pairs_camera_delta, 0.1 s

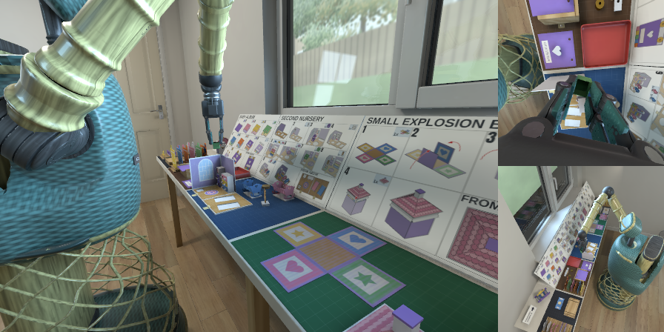R -131 -107 922, 5 97 25, 99 -8 10, 26. Camera 304, -5 -97 -24

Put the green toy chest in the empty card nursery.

position x=-21 y=+12 z=-40 rotation rx=-0.6 ry=-8.8 rz=-1.7 grip=-5
